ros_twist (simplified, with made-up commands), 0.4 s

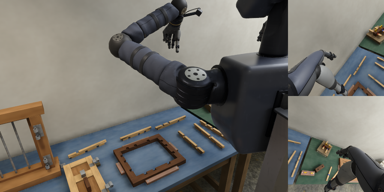R 461 -311 1485, 0 0 -100, 100 0 0, 96, tips 15 -12 123, 21 106 124, 4 106 125, -13 107 122, -28 104 102. L 531 153 1462, 0 0 -100, -100 0 0, 96, tips 15 12 123, 23 -106 124, 6 -106 125, -10 -40 70, -22 -39 62. Base. Camera -445 432 1653, 90 -10 -41, -13 -99 -4

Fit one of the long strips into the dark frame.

right_twist: {linear: {x: 0.000, y: 0.000, z: 0.000}, angular: {x: 0.00, y: 0.00, z: 0.00}}
right_gripper: {position: 0.096}
right_thumb: {thumb_x: 0.000, thumb_y: 0.000, thumb_z: 0.000}
right_index: {index_x: 0.000, index_y: 0.000, index_z: 0.000}
right_middle: {middle_x: 0.000, middle_y: 0.000, middle_z: 0.000}
right_ring: {ring_x: 0.000, ring_y: 0.000, ring_z: 0.000}
right_little: {little_x: 0.000, little_y: 0.000, little_z: 0.000}
left_twist: {linear: {x: 0.004, y: -0.046, z: -0.075}, angular: {x: 0.00, y: 0.00, z: -0.18}}
left_gripper: {position: 0.073}
left_thumb: {thumb_x: 0.000, thumb_y: -0.039, thumb_z: 0.003}
left_index: {index_x: 0.002, index_y: 0.046, index_z: 0.003}
left_middle: {middle_x: 0.000, middle_y: 0.040, middle_z: 0.000}
left_ring: {ring_x: -0.001, ring_y: 0.001, ring_z: -0.012}
left_little: {little_x: 0.001, little_y: -0.002, little_z: -0.005}
cmd_vel: {linear: {x: 0.000, y: 0.000}, angular: {z: 0.000}}
